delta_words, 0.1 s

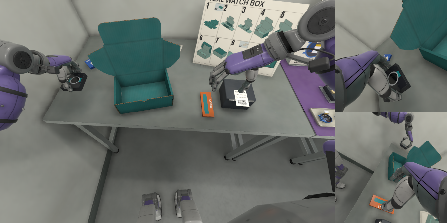R 193 341 281, 1 100 -1, -99 1 14, 70, tips 15 7 125, 21 91 126, 4 93 125, -12 92 122. L -367 409 378, -7 100 1, -5 1 -100, 70, tips 16 -4 125, 21 -89 125, 4 -89 125, -12 -89 122. Base. Head -6 60. Camera 1388, 0 87 50, 100 0 0

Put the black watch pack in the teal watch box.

R left 5 down 16 away 8 ccw 2 close 11t500503500i500497500m500496500r500499500 L right 19 near 27 tipnear 1 ccw 1 close 14t500482500i500511500m500505500r500502500 B500500500
